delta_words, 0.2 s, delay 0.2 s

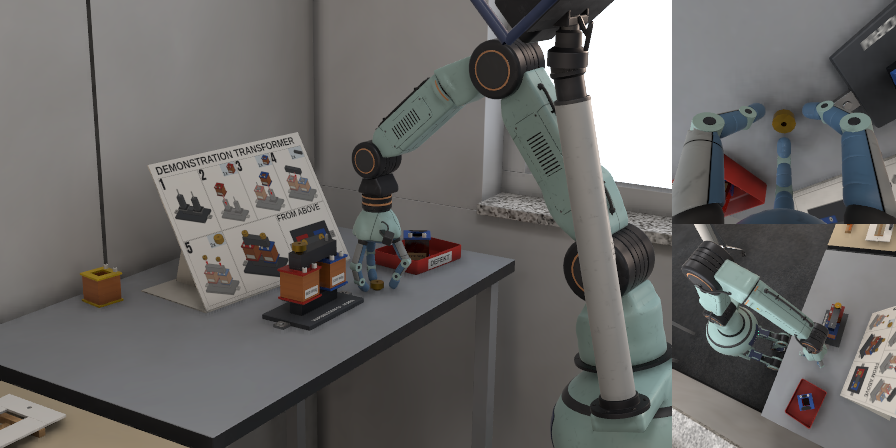R 78 698 2024, 1 100 0, -95 1 31, 49, tips 0 -33 146, 29 16 147, -28 16 146. Base. Camera 717, 0 28 96, 100 1 0

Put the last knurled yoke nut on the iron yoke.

R down 2 tipaway 0 close 8t500504500i495498500m504498500 B500500500
